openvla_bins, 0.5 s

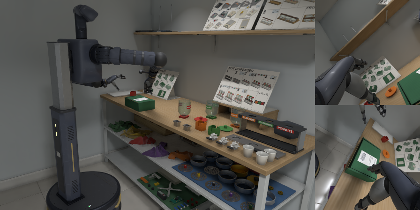R -72 -99 1925, 6 99 15, -44 -11 89, 96, tips 15 -12 123, 21 103 125, 4 106 125, -12 107 122, -28 104 103. L -318 -189 2132, 67 39 63, -49 87 -3, 96, tips 15 10 124, 21 -105 125, 4 -104 125, -13 -104 122, -27 -101 104. Base. Camera 1354, 2 -96 -26

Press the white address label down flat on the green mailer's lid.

152 119 80 128 128 128 255 128 128 128 128 128 128 128 128 128 128 128 128 128 128 128 128 128 128 128 128 128 255 128 128 128 128 128 128 128 128 128 128 128 128 128 128 128 128 128 128
